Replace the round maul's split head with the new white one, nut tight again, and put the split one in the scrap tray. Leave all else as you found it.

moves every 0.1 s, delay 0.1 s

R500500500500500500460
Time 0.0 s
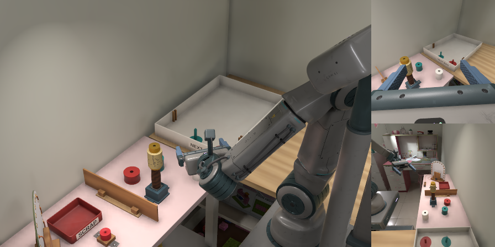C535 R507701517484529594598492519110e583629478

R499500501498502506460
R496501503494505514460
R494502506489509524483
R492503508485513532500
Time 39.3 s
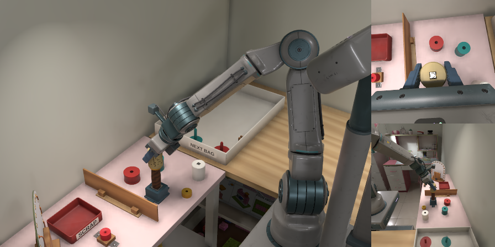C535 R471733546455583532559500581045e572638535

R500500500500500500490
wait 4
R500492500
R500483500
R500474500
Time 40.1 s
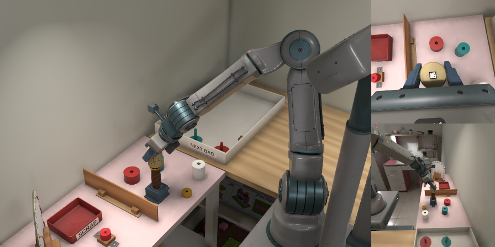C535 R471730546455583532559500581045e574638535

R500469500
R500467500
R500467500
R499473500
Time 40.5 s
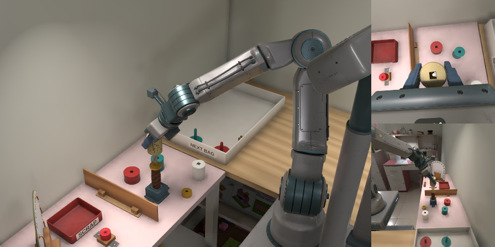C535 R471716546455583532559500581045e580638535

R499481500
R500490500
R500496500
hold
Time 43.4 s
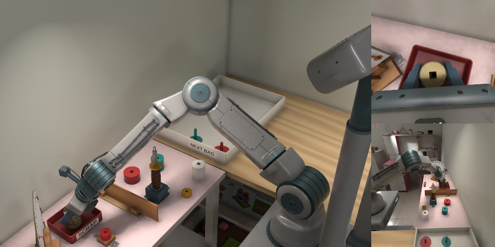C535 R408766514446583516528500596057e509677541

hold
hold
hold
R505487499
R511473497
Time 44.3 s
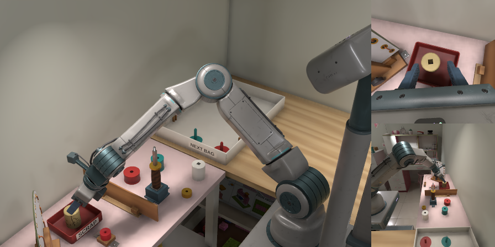C535 R421750513448583519534500594057e521662540

R560495510498514497500e537467496
R563497510498514497500e538468492
R564498511499515498500e539469488
R564498511499515498500
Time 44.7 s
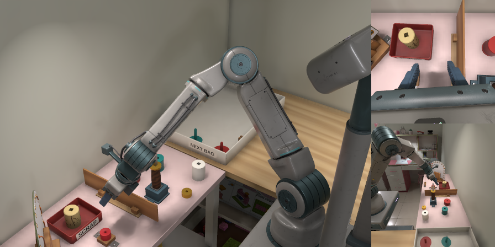C535 R448748517455585527553501585057e538648537

R563498514499515498500
R562499517500514498500
R559500524500513498500e542476473
R555502531500512499500e540480472
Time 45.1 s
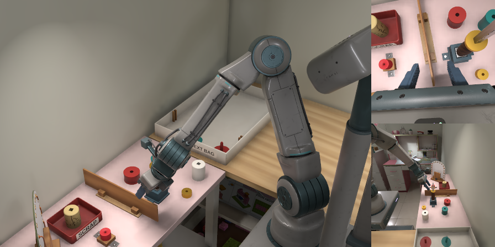C535 R474747525463586535569501572057e556636525

R550504538500511499500e535484471
R545506543500509499511e527489473
R540507547500507500500e520493482
R537507550500506500500
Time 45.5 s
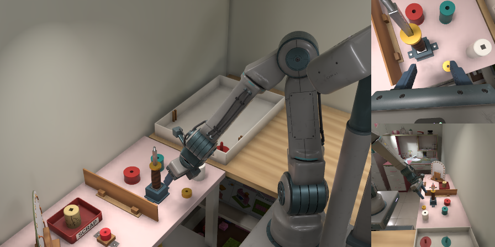C535 R494749543468586539578500562068e569631514

R534507548500505500500
R530506544501505500500
R523505534501504500500
R516504524
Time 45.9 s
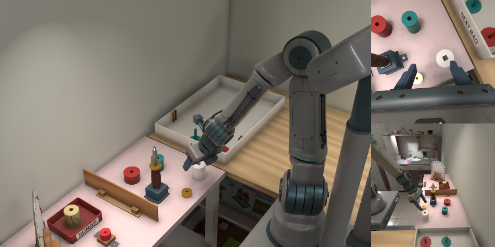C535 R507752562471586542582500557068e573631517

R508501512500501500500
R502500504
R500500500
hold
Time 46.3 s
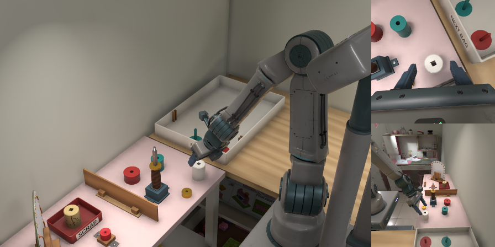C535 R510752565471586542583500556068e574631518

R500501500
R498511502e504509528
R497522505e505518552
R495529508500500500500e501526562
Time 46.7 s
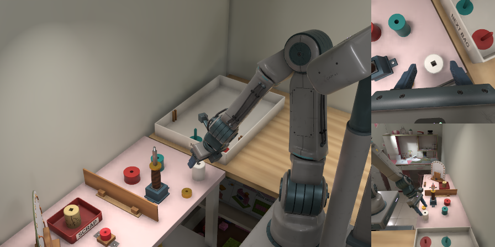C535 R509757566471586542583500556068e575635529

R494531508e497531560
R493526508501500500500e495528546
R495518508e495521530
R497509504e497511515
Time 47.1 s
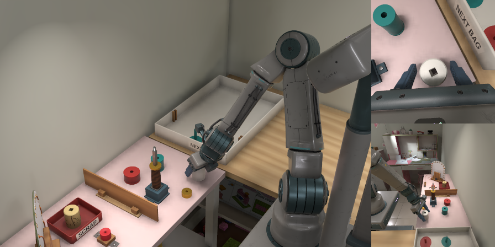C535 R506769569472586543583500556068e574646549

R499503501
hold
hold
R500500500500500500460
R500500500500500500460
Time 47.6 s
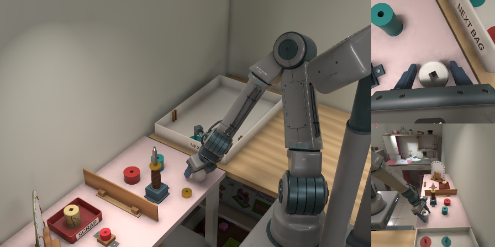C535 R506769570471586543583500556068e574647551

R500500500500500500460
R500500500500500500490
R501500500500500500490
R501500500500500500490
hold
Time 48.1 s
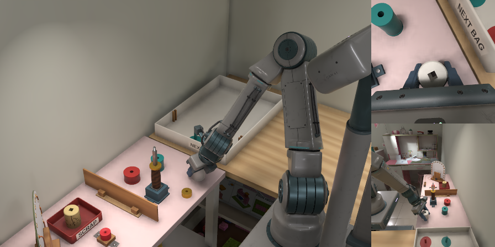C535 R506769570471586543583500556045e574647551

hold
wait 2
R499486500
R498471499
R491459494500500499500e497466441
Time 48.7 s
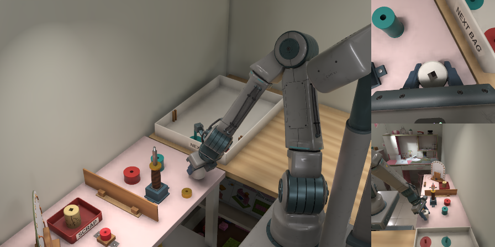C535 R506763570471586543583500556045e574641542

R482452489e495469434
R473448485500501500500e497476439
R470449483e501485452
R469450482e503491463
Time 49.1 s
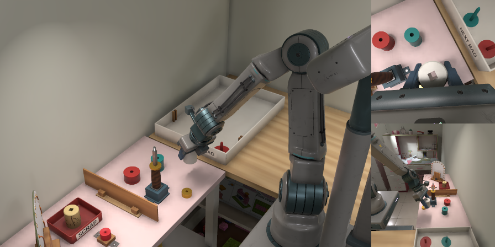C535 R496742564472586543583499555045e573631517

R470450481e504494472
R470451480e504496483
R469453479
R468463477
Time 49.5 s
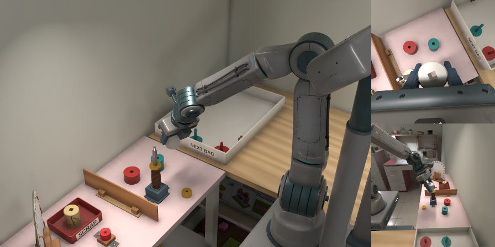C535 R482720555472586543583499555045e574629508

R470474476500501500500
R477489481
R486501489
R494505496
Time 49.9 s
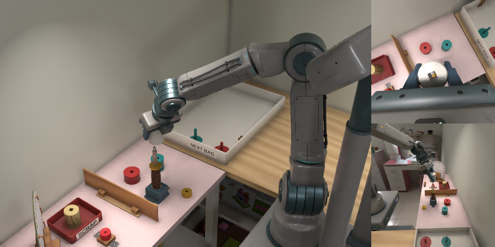C535 R472714547473586543584499554045e569630510

hold
hold
hold
hold
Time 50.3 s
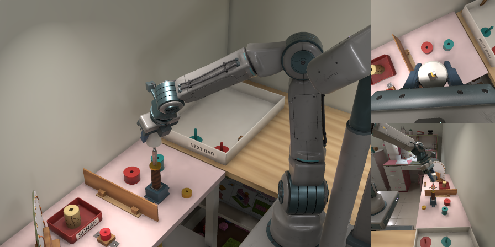C535 R472715547473586543584499554045e568630511

R500500500
R500502500
R500507501
R500511501
R500512500
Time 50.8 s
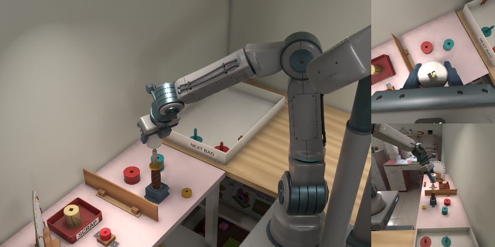C535 R472718547473586543584499554045e568631513

R500511499
R501512500
R501515500
R500520500
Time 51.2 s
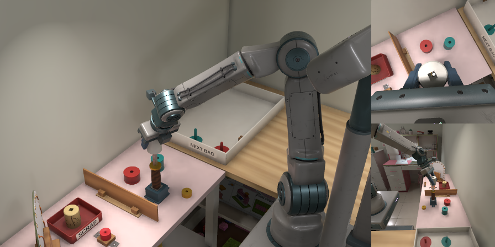C535 R472723547473586543584499554045e566632516

R500523500
R500524500
R501522500
R500517500
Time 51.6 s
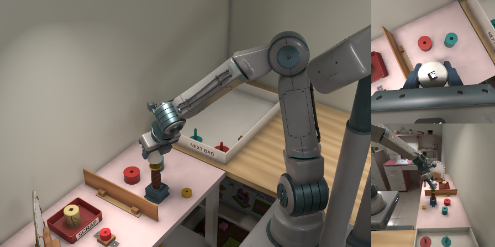C535 R472734547473586543584499554045e561634522

R500511500
R500504500
hold
hold
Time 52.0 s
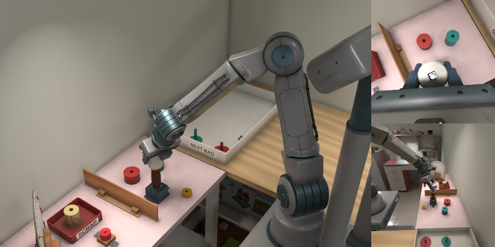C535 R472736547473586543584499554045e560635524

R500501500500500500521
hold
hold
hold
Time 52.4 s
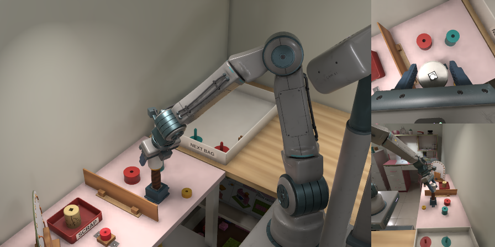C535 R472737547473586543584499554066e559635524

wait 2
R504489496
R508479490
R513474485499499499500
R517477483498498497500e521488459
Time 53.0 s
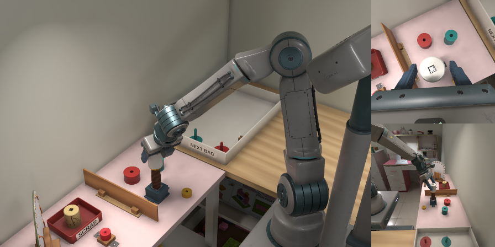C535 R475729543473586543584499555066e565631514

R522491485496497495500e516492463
R525506488493495493500e507495463
R525514492491494491500e498497459
R527523496489492489500e500500501
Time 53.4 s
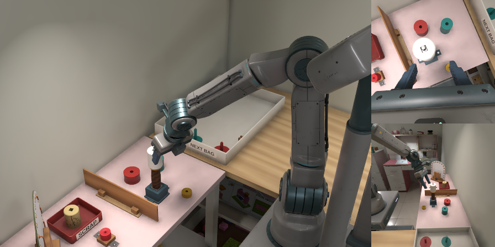C535 R485730538479592533579496561066e568628496

R528531502487490488490e506506555
R526539512484488487500e504515587
R520541517484488487500
R514542514487490489500
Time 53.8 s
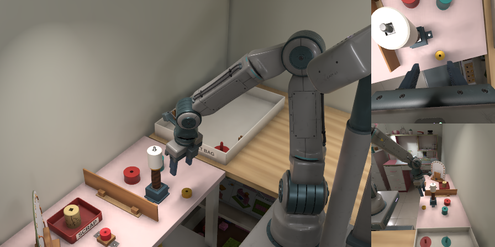C535 R496745541493599510567497574056e570634526

R511540512490493493500
R506530506495496496500
R502521502
R500510500500500500500
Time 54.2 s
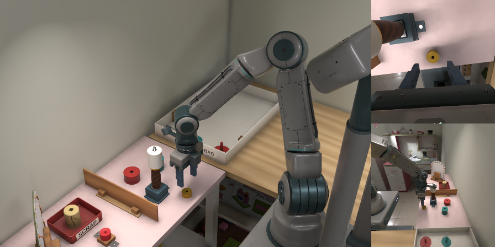C535 R499759545500600500562500579056e565643543

hold
hold
R500500500
R500502500
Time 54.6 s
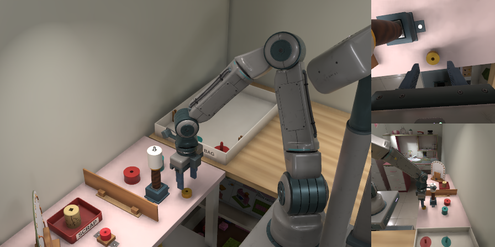C535 R499760545500600500562500578056e565643544

R500508500
R499516500
R499521500
R499522500500500500494
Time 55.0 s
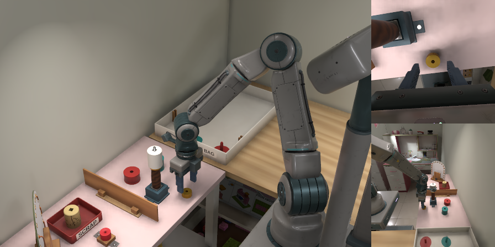C535 R498766545500600500562500578056e562646547

R500519499
R500514499
R501508500
hold
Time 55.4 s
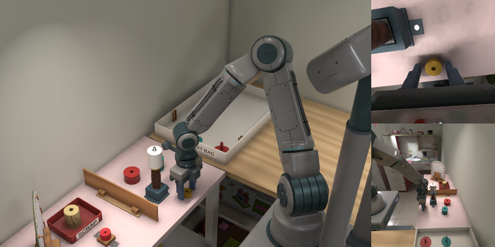C535 R498773545500600500562500578050e558649549

R500500500
R500499500500500500460
R500499500500500500460
R500500500500500500460
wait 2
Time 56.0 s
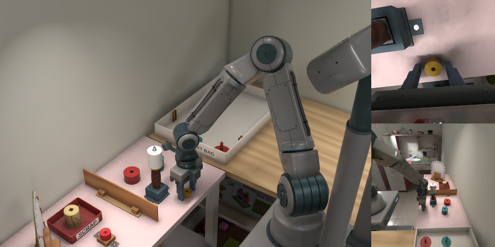C535 R498773545500600500562500578050e558649549

hold
R500500500500500500490
R500500500500500500490
R500500500500500500490
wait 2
R500487500
R500472501
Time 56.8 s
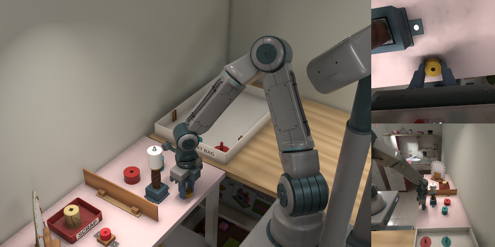C535 R498772544500600500562500578031e559648548

R498458500500498500500
R496449500500496500500
R492444500500494500500
R490443499500492500500
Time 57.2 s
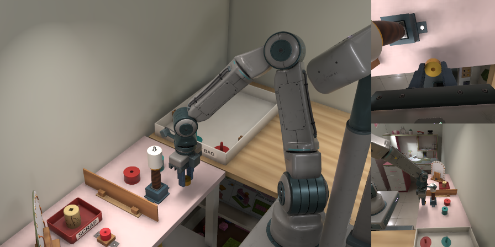C535 R497753545500600500559500581031e569640539

R488442499500490499500
R486443499499489499500
R478447499499487500500
R470454500500484500500
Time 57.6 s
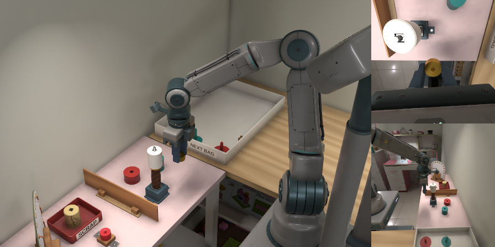C535 R492728544500600500546500589031e573637534

R463470499500483500500
R462486499500485500500
R472501500500489500500
R485509499500494500500
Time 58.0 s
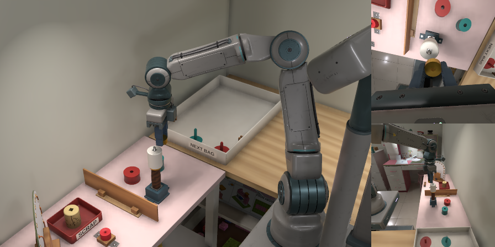C535 R477717544500600500524500597031e562643542

R495508500500498501500
hold
hold
hold
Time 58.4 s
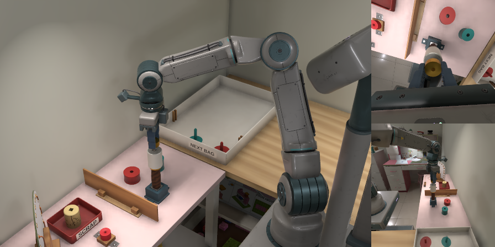C535 R474720544500600500521500598031e561644543

R500504499
R500507499
R500509500
R500508500
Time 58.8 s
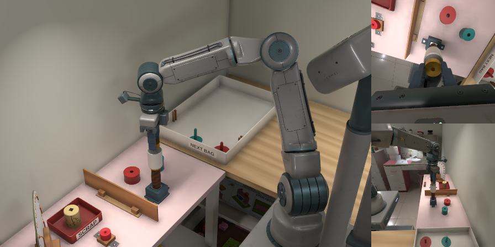C535 R474722544500600500521500598031e560644544

R500505500
R500502500500504500500
R500501500500524500500
R500501500500546500500
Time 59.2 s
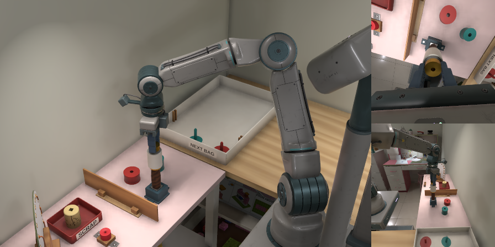C535 R474723544500600500528500596031e560643542

R500501500500556500500
R500501500500558500500
R500501500500558500500
R500501500500558499500
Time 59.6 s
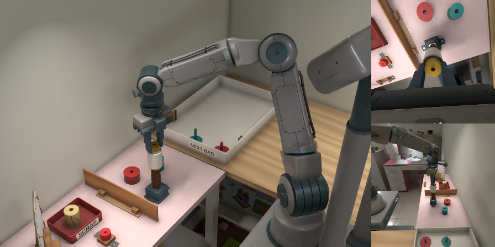C535 R474724544500600500584501554031e558639534

R500501500500558499500
R500501500500558499500
R501501500500558500500
R501501500500558499500e497497490
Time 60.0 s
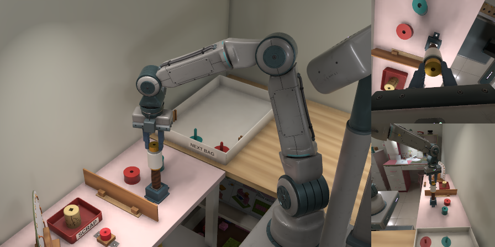C535 R474724544499600500592501460031e556636524

R500501500500558499500
R500501500500558499500
R501501500500558499500
R501501500499558499500
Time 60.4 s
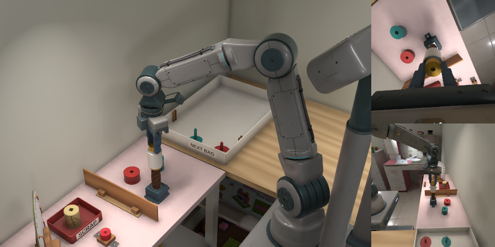C535 R474724544499600500539501408031e555635521

R501501500499558499500
R500501499500558499500
R500501499500557499500
R501501500499558500500
